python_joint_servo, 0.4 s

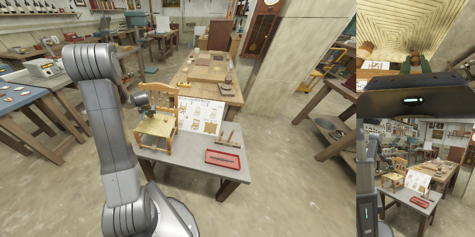R joints 30 40 91 -11 25 21, 522 -360 245, 32 -28 -91, 66 75 0, 25. Torso joints 407. Base. Head -43 42. Camera -106 -59 816, 54 -50 -67, -68 -73 0
arm.servo_j([0.520, 0.692, 1.586, -0.196, 0.442, 0.365])
arm.gripper.move(0.025)
torso.move(0.407)
base.move(0.000, 0.000, 0.000)
head.move(-0.746, 0.734)

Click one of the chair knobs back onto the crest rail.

arm.servo_j([0.489, 0.543, 1.490, -0.152, 0.690, 0.332])
arm.gripper.move(0.000)
